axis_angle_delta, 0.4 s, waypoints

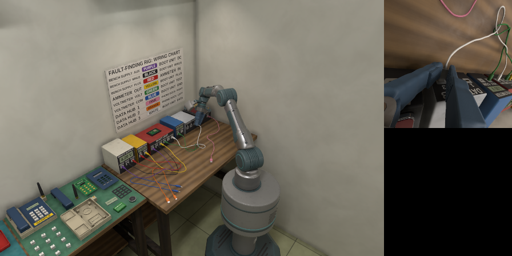R 620 -252 58, 0 41 -91, 2 91 41, 14. Base. Camera -512 1146 1087, 56 -66 -51, -77 -64 -1

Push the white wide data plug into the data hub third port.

position: 0.4 0.0 0.0; rotation: -0.93 -0.15 -0.32 0.1; gripper: 1.1
base: 0.0 0.0 0.0
